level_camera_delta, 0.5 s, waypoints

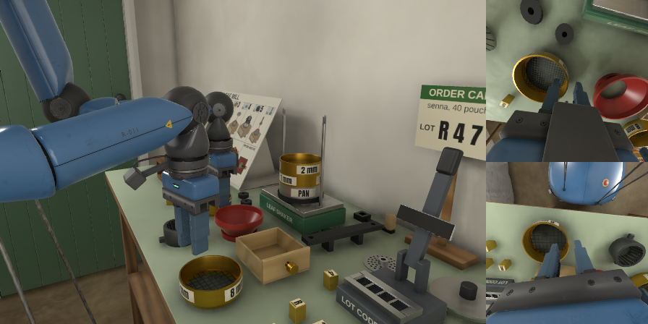R -91 288 536, 0 100 0, -69 0 73, 30. L -62 315 802, -1 100 0, 48 1 -88, 30. Base. Camera 361, 0 27 96, 100 2 0

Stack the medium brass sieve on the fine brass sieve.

R500500500 L500518500500500500470 B500500500
